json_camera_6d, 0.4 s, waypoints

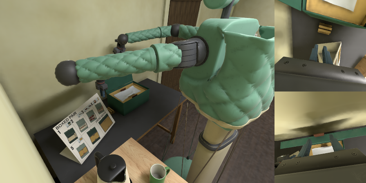R -194 -315 1384, -35 58 73, 67 -40 63, 60. L -298 33 1269, -1 85 53, 73 37 -58, 16. Base. Camera 1707, 1 -85 -53
{"right": {"position": [-0.194, -0.315, 1.384], "rotation": [-0.660, -0.709, 0.250, 0.665, -0.396, 0.633], "gripper": 0.060}, "left": {"position": [-0.298, 0.033, 1.269], "rotation": [0.689, -0.381, 0.617, 0.725, 0.373, -0.579], "gripper": 0.016}, "base": [0.000, 0.000, 0.000]}

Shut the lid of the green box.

{"right": {"position": [-0.199, -0.318, 1.383], "rotation": [-0.634, -0.726, 0.266, 0.691, -0.377, 0.617], "gripper": 0.060}, "left": {"position": [-0.298, 0.032, 1.269], "rotation": [0.688, -0.380, 0.618, 0.725, 0.375, -0.577], "gripper": 0.016}, "base": [0.000, 0.001, 0.000]}
